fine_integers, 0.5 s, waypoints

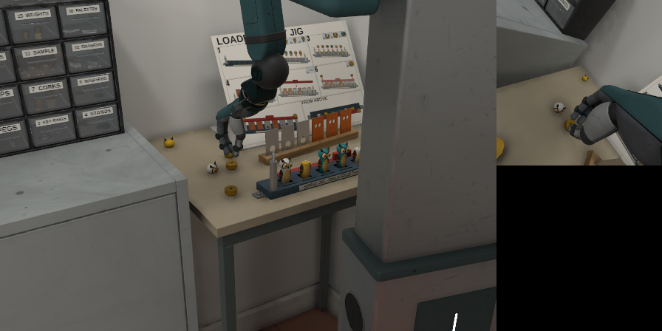R 436 188 55, 1 -1 -100, 90 44 0, 7, tips 16 36 123, 23 58 124, 6 59 124. Base. Camera -693 450 551, 88 -23 -42, -26 -96 -2
43594,18775,5529,16601,26485,-93,731,1616,3638,12280,2350,5802,12438,608,5935,12400,0,0,0

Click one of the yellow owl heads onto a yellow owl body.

43121,16570,6288,17179,26120,-103,21,1539,3859,12383,2358,5177,12517,605,5153,12530,3,0,0
